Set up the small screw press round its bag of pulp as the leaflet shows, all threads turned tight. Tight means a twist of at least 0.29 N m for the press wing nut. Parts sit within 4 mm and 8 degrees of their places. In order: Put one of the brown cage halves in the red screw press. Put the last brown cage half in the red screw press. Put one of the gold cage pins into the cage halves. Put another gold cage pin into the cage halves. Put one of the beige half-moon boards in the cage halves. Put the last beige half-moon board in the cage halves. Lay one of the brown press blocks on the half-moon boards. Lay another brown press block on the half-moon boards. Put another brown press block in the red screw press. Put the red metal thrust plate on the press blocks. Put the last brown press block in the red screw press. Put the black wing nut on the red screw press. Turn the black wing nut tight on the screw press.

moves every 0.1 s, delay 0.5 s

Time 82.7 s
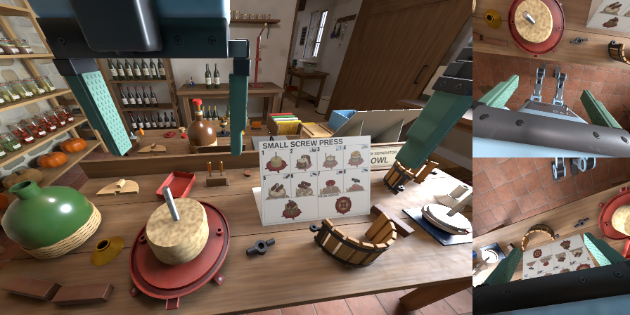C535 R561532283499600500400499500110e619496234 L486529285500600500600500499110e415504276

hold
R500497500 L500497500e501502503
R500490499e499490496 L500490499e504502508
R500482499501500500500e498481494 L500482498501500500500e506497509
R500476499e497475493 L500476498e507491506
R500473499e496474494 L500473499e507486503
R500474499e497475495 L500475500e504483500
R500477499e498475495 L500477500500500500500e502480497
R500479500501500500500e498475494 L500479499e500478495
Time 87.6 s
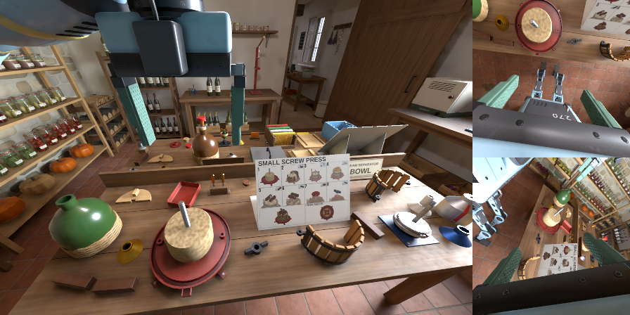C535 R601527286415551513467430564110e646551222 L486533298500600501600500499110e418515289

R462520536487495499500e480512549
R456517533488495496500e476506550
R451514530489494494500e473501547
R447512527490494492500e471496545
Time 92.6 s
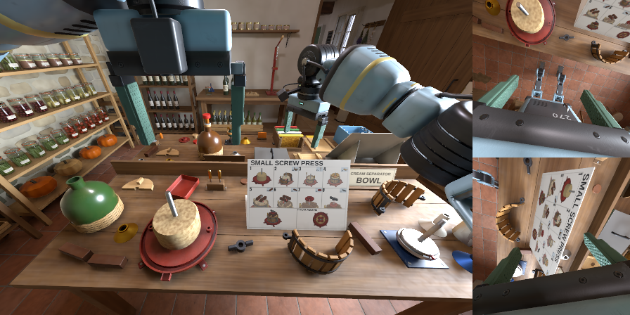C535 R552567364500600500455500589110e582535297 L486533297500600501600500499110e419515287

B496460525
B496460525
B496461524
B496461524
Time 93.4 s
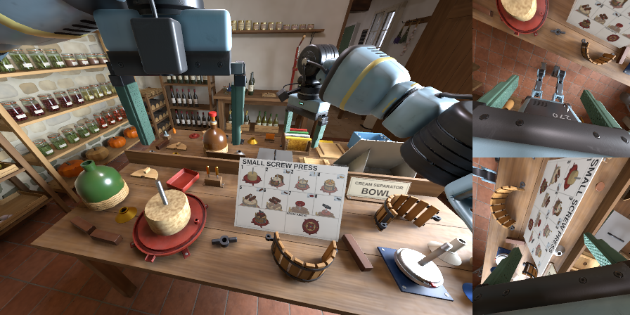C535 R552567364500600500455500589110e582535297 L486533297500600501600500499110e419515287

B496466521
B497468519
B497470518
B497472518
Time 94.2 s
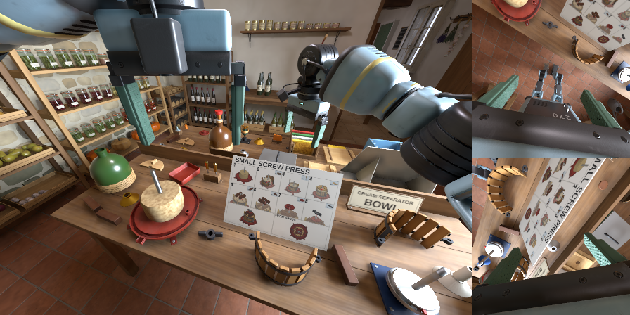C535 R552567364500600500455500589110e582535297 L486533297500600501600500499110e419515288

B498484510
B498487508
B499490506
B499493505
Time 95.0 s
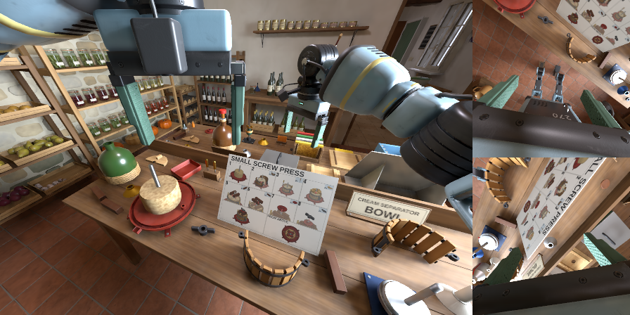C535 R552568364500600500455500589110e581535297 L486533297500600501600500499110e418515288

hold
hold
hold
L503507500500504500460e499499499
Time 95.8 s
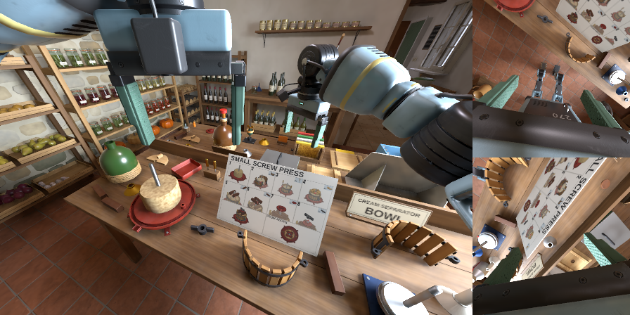C535 R552568364500600500455500589110e581535297 L486533297500600501600500499110e418514288

L518547500500529500500e507521514
L519548500500530500500
L519548499500530500500
L518548499500530500500
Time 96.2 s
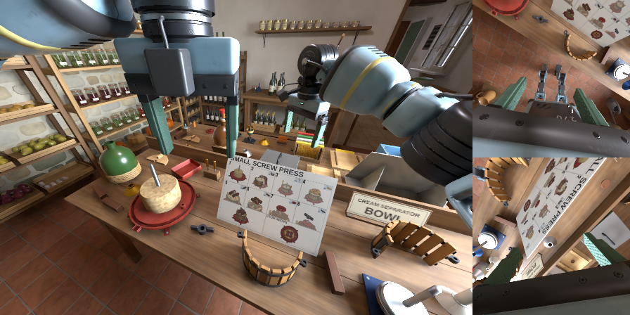C535 R552567364500600500455500589110e581535297 L489541297500600501598500481069e417514288

L518548500500530500500
L518548500500529499500e515528511
L518548499500529499500
L518548500500530500500
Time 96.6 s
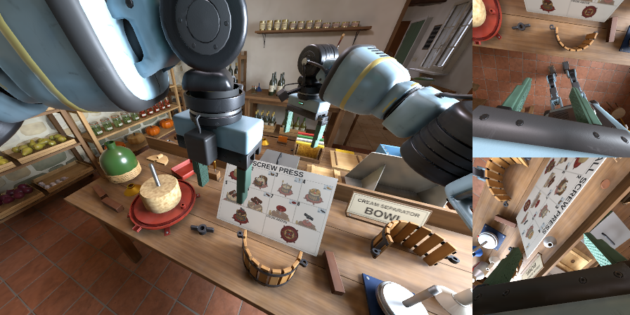C535 R552568365500600500455500589110e581535297 L497562297500600501581500441068e422525294

L519548500500530500500
L519548500500529500500
L518548499500529500500
L518547500500530499500
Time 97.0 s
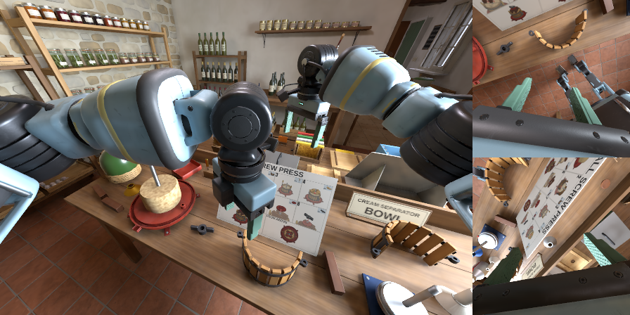C535 R552568364500600500455500589110e581535297 L505583297500600500547500412068e428538300

L517547500500529499500
L514545500500524500500
L511540500501518500500
L507528500501510499500
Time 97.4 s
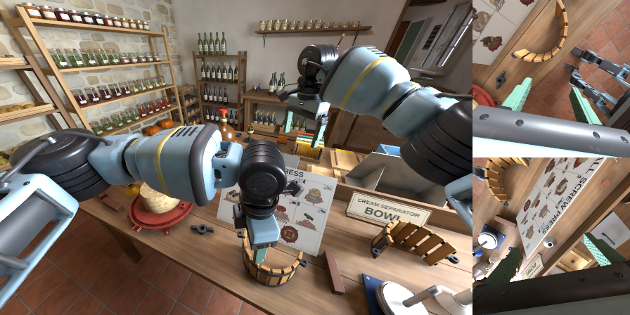C535 R552568364500600500455500589110e581535297 L513605297500600500504500400068e437552302

L503517499500504499500
L500508500
L500502500500500500500
hold
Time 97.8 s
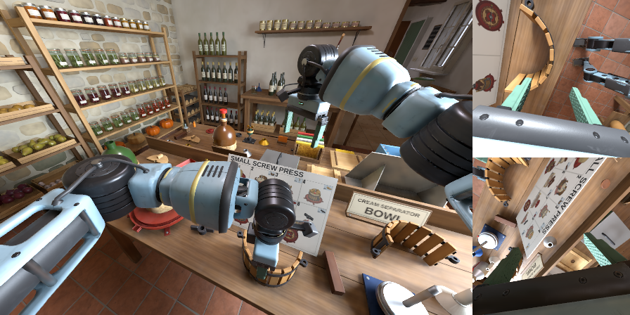C535 R552568364500600500455500589110e581535297 L520625297500600500466500406068e444563302

L500500500
L500500501500500500496
L500502501
L501505502500499500500
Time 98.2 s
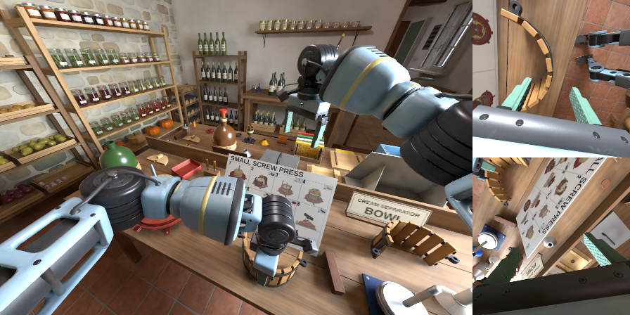C535 R552568364500600500455500589110e581535297 L521631297500600500460500409068e444566301

L502510502
L502514502500499500500
L501515501
L501514501
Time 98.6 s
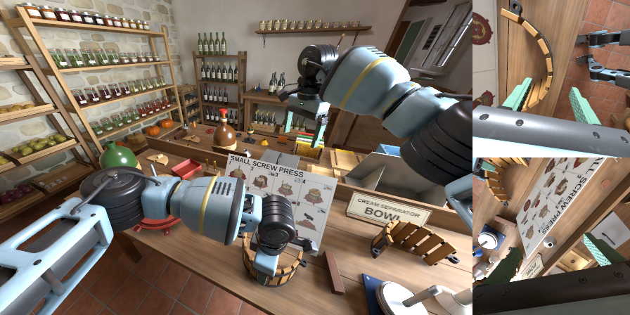C535 R552568365500600500455500589110e581535297 L521631298500600500460500409064e444566301

L501511500
L500507500
L499503500
hold
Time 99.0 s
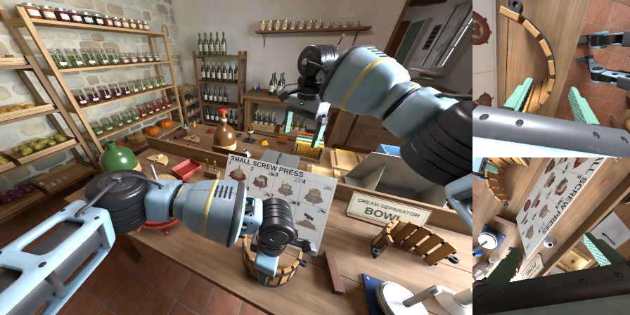C535 R552568364500600500455500589110e581535297 L522636299500600500461500408064e445569301

L500500500
L500500500500500500460
L500500500500500500460
L500500500500500500460
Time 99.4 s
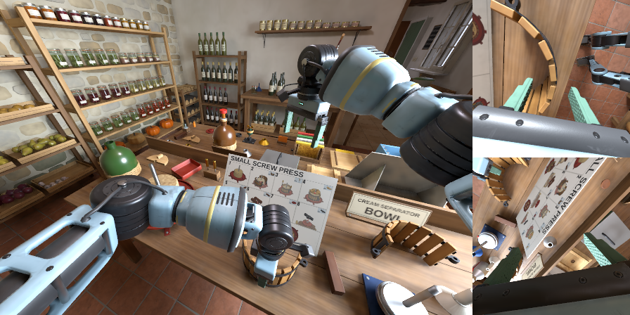C535 R552568364500600500455500589110e581535297 L522640299500600500461500408064e446571300

L500500500500500500460
L500500500500500500469
hold
hold
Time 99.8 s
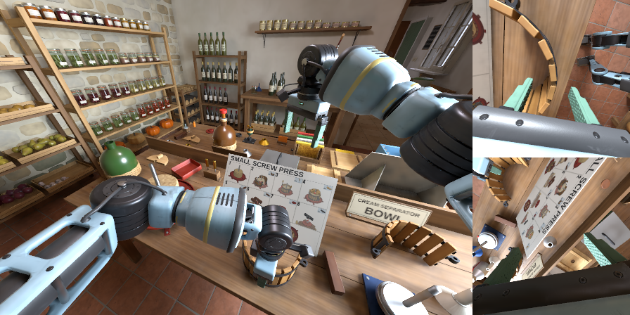C535 R552568364500600500455500589110e581535297 L522640299500600500461500408053e446571300

hold
hold
hold
L500495500
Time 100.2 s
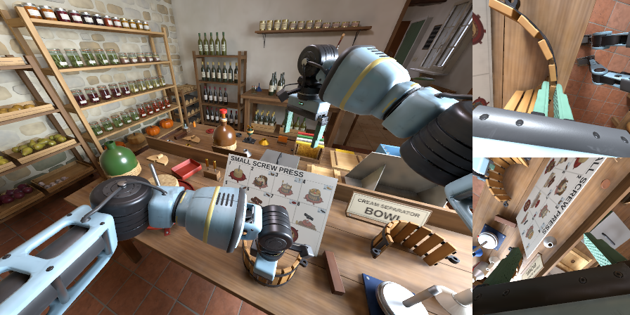C535 R552568364500600500455500589110e581535297 L522640299500600500461500408009e446571300

L500488501
L497477502
L491467503501500500500e490478504
L482461506
L474459509
L470458511
L468458512
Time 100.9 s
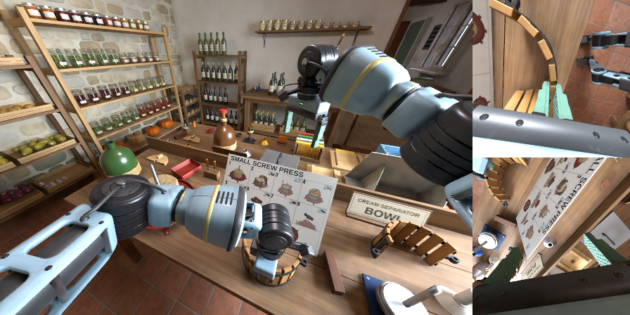C535 R552568364500600500455500589110e581535297 L522637299500600500461500408009e445569301

L466460512
L465463512e466478494
L461471513e464483492
L456480514e460489489
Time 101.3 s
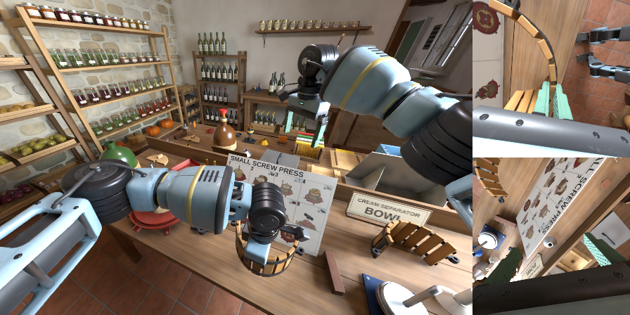C535 R552567364500600500455500589110e581535297 L513620301500600500461500408009e434558302

L452489515e458496486
L450492517e457498483
L449496516e458500481
L449497516
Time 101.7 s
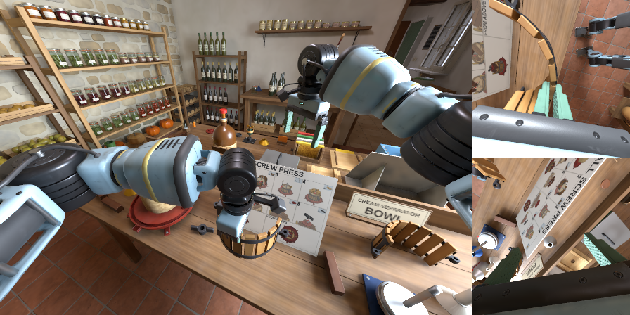C535 R552567364500600500455500589110e581535297 L498604307500600500461500408009e418550300

L449496517
L448497517
L448498516
L449499516e473500477
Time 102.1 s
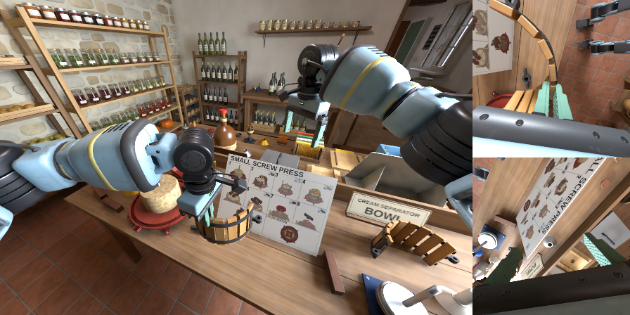C535 R552568365500600500455500589110e581535297 L477599314501600500461500408009e399549293

L449499515501500501500e475500477
L448499515e478501478
L448501515e481502480
L448500516e483501480
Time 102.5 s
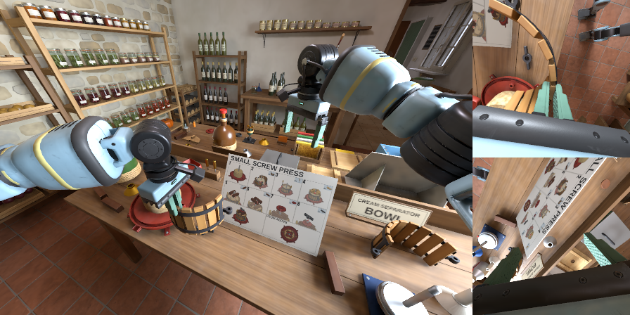C535 R552568364500600500455500589110e581535297 L454598321501600500461500408009e384551283

L448500515
L449500515
L453507514
L460513513
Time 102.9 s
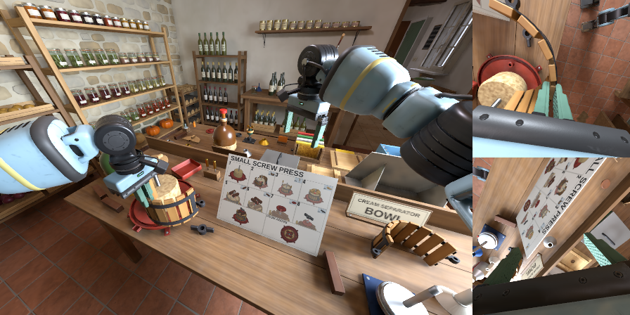C535 R552568364500600500455500589110e581535297 L431598328500600500460500408009e374551273

L473526510
L485538507e500510501
L494544508
L500542511
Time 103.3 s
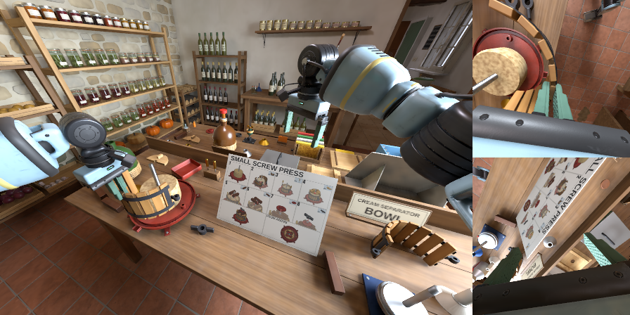C535 R552568365500600500455500589110e581535297 L409599334500600500461500408009e369553267

L505535516
L508526519
L508516517
L505509511
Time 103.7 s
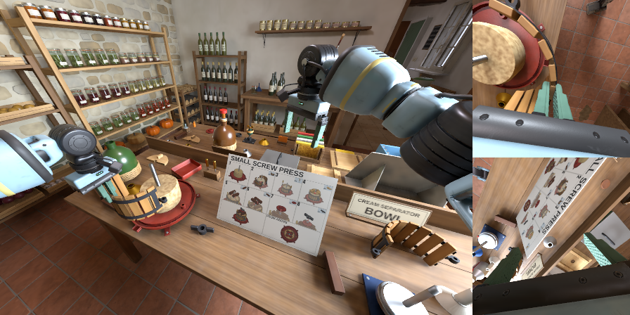C535 R552568364500600500455500589110e581535297 L398612339500600500461500408009e369558267

L503503505
hold
hold
hold
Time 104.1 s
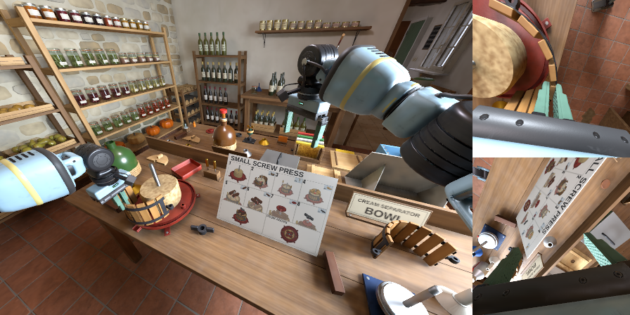C535 R552568364500600500455500589110e581535297 L400627346500600500461500408009e375563274

L503499510
L506500519500501499500
L508501521
L507501517
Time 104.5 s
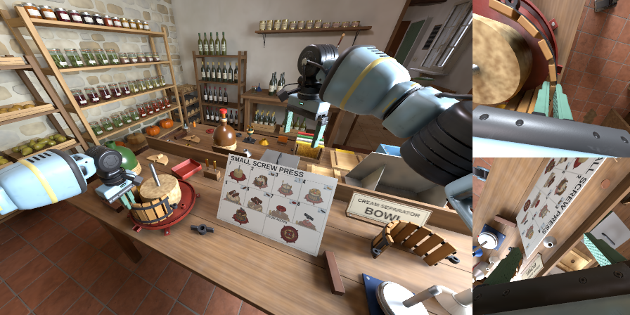C535 R552568364500600500455500589110e581535297 L401628348500600501461501408009e376563275

L505500511
L503499506
L501499503
L501499502
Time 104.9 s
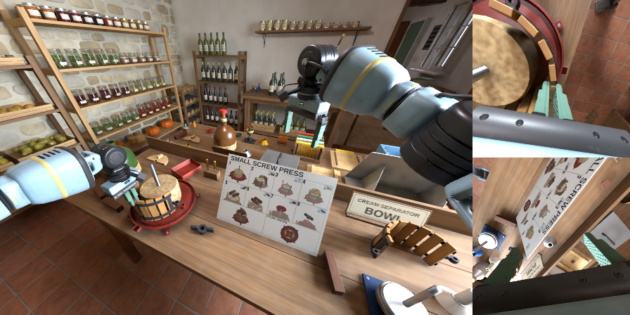C535 R552568364500600500455500589110e581535297 L403629354501600500460500408009e381564280

hold
hold
L501500500501500500500
L501501500
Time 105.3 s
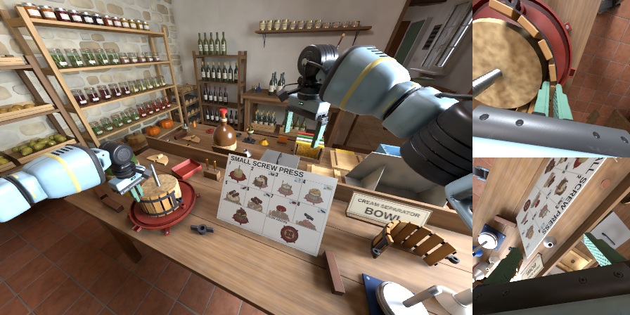C535 R552568364500600500455500589110e581535297 L405629357501600500460501408009e385565283

L501501500e500497500
L500501500
hold
L500501499500499500513
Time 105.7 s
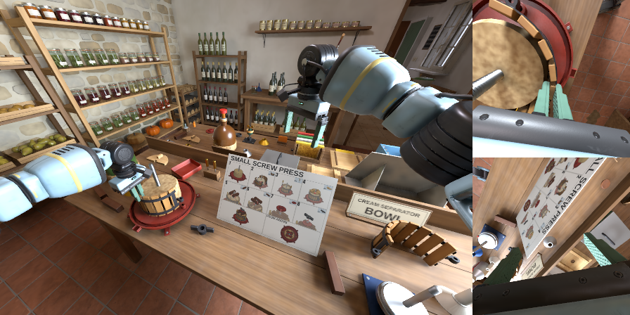C535 R552568364500600500455500589110e581535297 L405629357501600501460501408009e385565283

hold
L500501500
hold
hold
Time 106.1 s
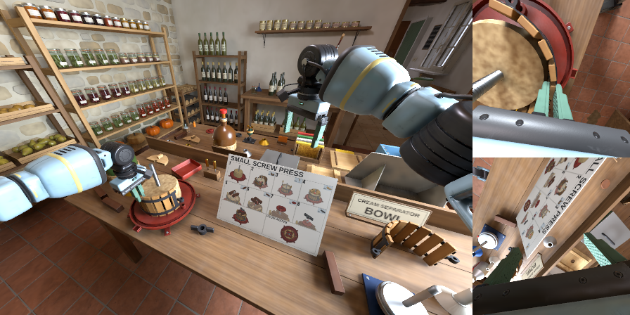C535 R552568365500600500455500589110e581535297 L405630358501600501460501408009e385565283

hold
hold
L500500500
hold
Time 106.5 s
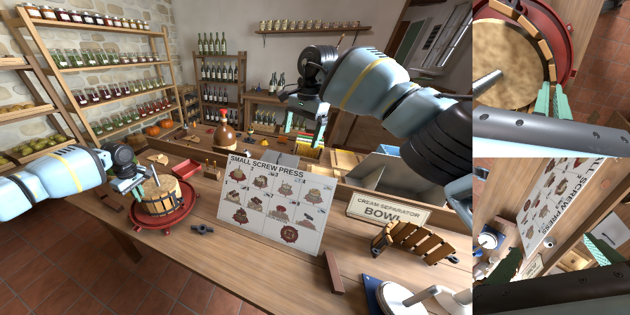C535 R552568365500600500455500589110e581535297 L405630358501600501461501408009e385565283

hold
L500493500
L500486500
L501475501500497500500
L502468501500493500518
L503463504500484500500
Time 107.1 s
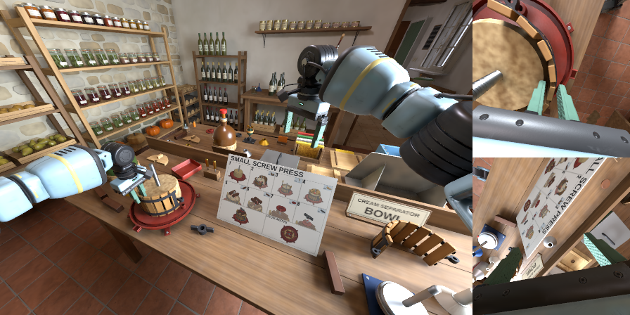C535 R552568365500600500455500589110e581535297 L405631358500600501461501408022e385565283

L505464506500475500500
L507465508500468501500e509482508
L507466508500463501500e510482508
L508467508500462500500e512484509
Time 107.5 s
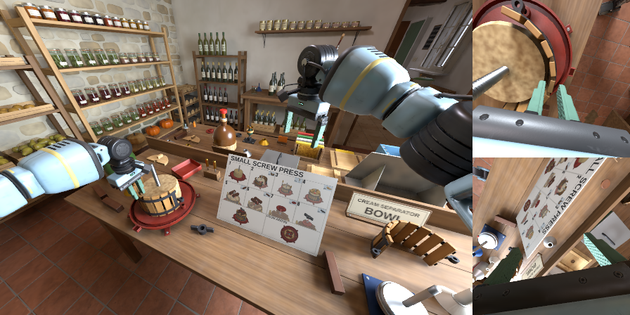C535 R552568365500600500455500589110e581535297 L406621358501600501465501406028e384561283

L508467508500462500500e513484508
L507468508500464500500
L506471507500467500500
L505478506500475500500
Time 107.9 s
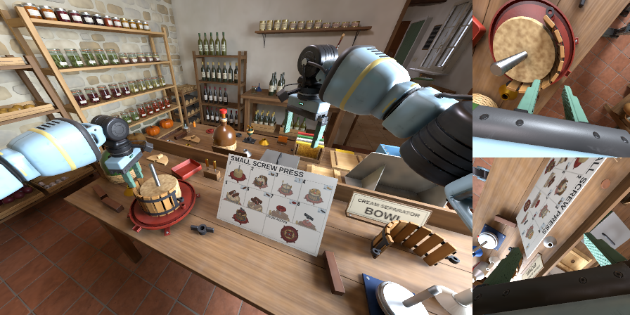C535 R552568364500600500455500589110e581535297 L408605360499600501510501401040e387553285

L504487503500484500500
L501494501500492500500
hold
hold
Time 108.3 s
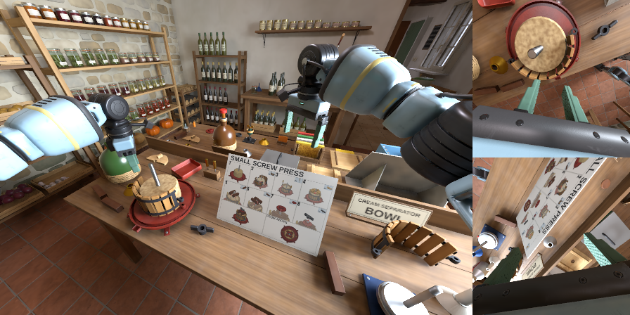C535 R552567364500600500455500589110e581535297 L411591363500600501560501420040e393547289

hold
B503502496
B511505485
B522510469
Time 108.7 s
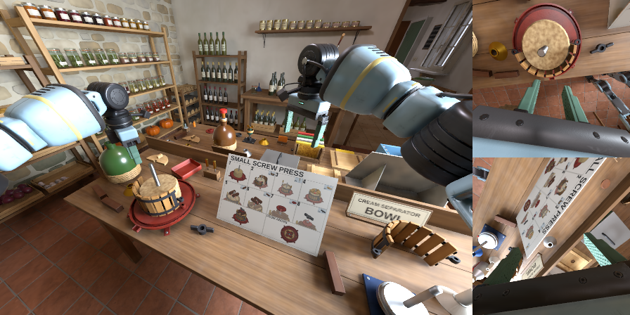C535 R552567364500600500455500589110e581535297 L412587364499600500571501430040e395545290

B533515453
B542519441
L500502503 B548521434
B550522432
B548521434
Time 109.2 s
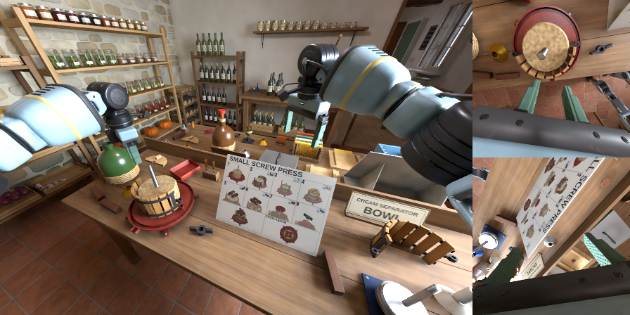C535 R552567364500600500455500589110e582535298 L412587364499600501571501430040e395546294

B543519441
B535515451
B525511465
B513506481
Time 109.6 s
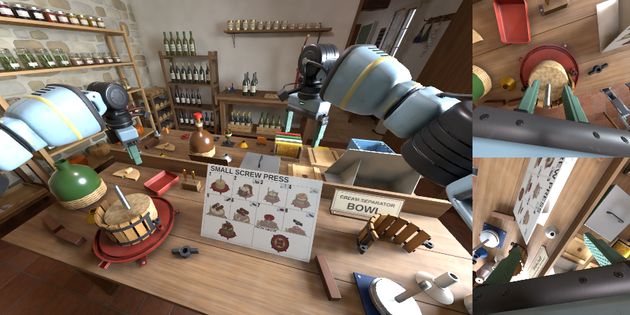C535 R552567364500600500455500589110e582535297 L413587364500600500571501430040e396545295

hold
hold
hold
hold
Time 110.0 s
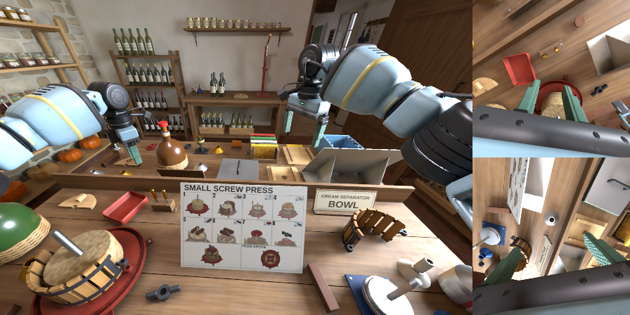C535 R552567364500600499455500589110e582535296 L413588364500600500571500430040e396545291

hold
hold
hold
hold
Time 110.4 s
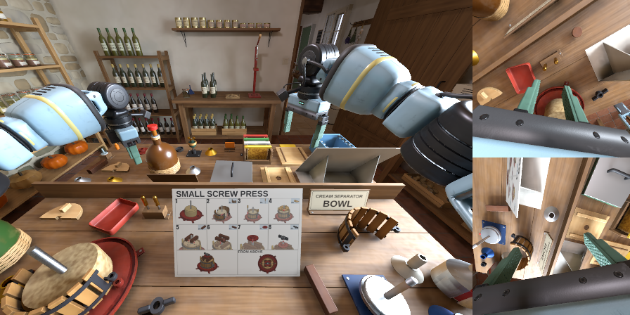C535 R552567364499600500455500589110e581535297 L412587364499600501571501430040e395545290

R506505499500500500460
R513511498500501500460
R523520495500502500460
R531527492500503500500
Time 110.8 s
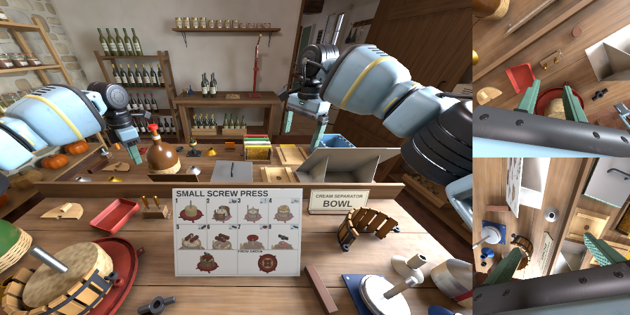C535 R552567364500600500455500589110e581535296 L412587364499600500571501430040e395545290

R538532491500503500500
R540533491500503501500
R540534490499503501500
R540534490499503500500
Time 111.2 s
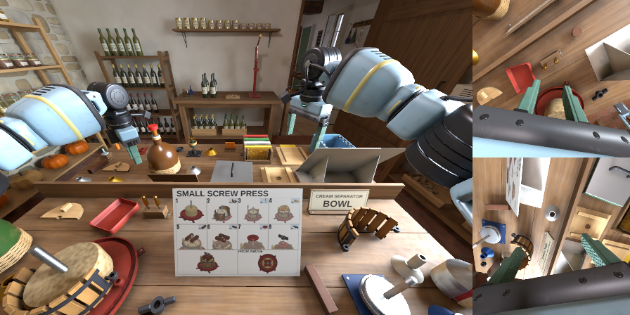C535 R556570363500600500456500590086e588538295 L413587364500600500571501430040e395545290

R540534491500503500500
R540534491500503500500
R540534491500503500500
R540533491500503500500
